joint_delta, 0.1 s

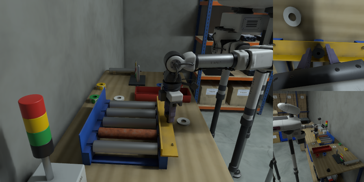R joints -95 97 91 99 83 88 -12, 605 368 89, 0 -1 -100, -15 99 -1, 41. Torso joints 649. Base. Camera 773 1018 500, -5 -91 -42, -100 5 1

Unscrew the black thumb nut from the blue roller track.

R501492493500508510777500 B500500500
